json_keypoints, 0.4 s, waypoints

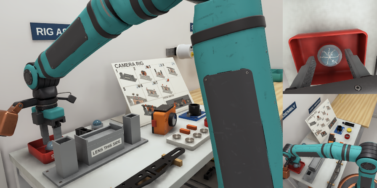R 665 160 34, 0 0 -100, -96 -28 0, 59. Camera -36 334 323, 76 -61 -21, -63 -77 -5
{"arm": {"points": [665.3, 159.6, 153.9, 702.8, 170.5, 33.8, 627.0, 148.7, 34.0]}}

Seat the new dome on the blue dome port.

{"arm": {"points": [658.4, 114.1, 189.8, 721.6, 118.5, 70.4, 600.4, 89.1, 70.2]}}
